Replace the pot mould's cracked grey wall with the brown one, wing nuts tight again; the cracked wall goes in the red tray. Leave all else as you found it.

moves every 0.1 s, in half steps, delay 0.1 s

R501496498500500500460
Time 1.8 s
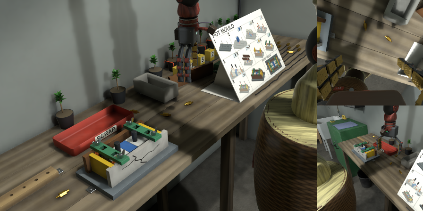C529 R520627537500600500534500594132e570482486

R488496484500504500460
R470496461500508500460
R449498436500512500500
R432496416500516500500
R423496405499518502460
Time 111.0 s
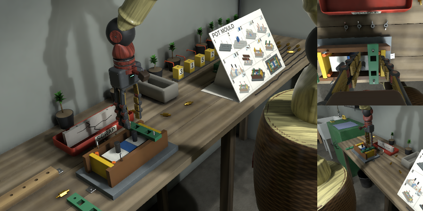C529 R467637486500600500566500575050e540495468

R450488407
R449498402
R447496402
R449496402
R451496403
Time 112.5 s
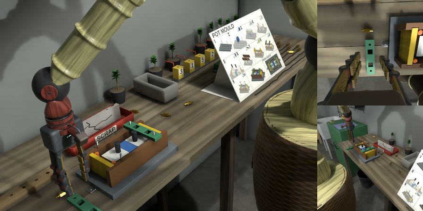C529 R435650429500600500566499575050e517515440

hold
R502496501
R502502501499500502496
R502522501
R504544499500500500500
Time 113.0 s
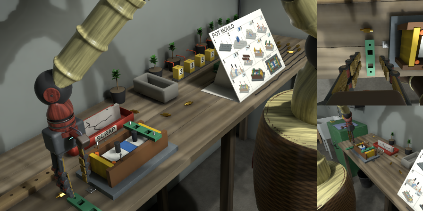C529 R435653429500600500566500575050e516516440

R504558499
R501558498
R502548501
R504534501
R504514501
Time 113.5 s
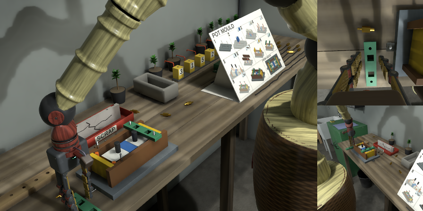C529 R435666428500600500566500575046e511524439

R504504501
hold
R504496501500500500460
R502496501500500500460
R502496501500500500460
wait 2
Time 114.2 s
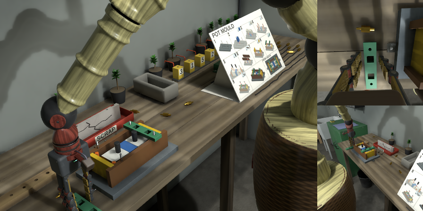C529 R435667428500600500566500575043e511525439

R504496501499500502460
R504496501499500502464
R503496503500500500500
R501496503
hold
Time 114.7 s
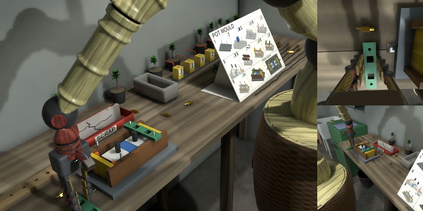C529 R435667428500600500566500575031e511525439

hold
hold
R504468501
R502436501
R502404501
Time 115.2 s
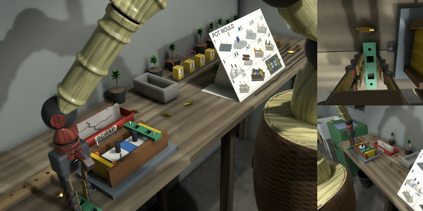C529 R435661428499600500566500575031e513521440

R504392501
R503384503
R505388512
R518416541
R531448575
